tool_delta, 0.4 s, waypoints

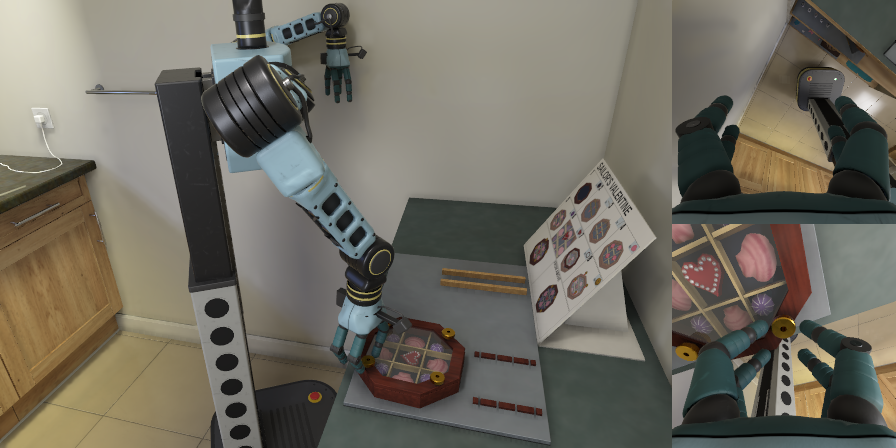R 18 598 669, -7 100 5, -61 0 -79, 31, tips 19 -24 131, 19 24 131, -19 24 131, -19 -24 131. L -6 286 1474, 0 100 0, 25 0 -97, 106, tips 19 61 131, 19 -61 131, -19 -61 131, -19 61 131. Base. Camera 662, -2 44 90, 100 4 0

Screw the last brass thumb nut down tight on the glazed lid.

R509515499490500385499t500500500i500500500m500500500r500500500 L500500500500500500501t500500500i500500500m500500500r500500500 B500500500
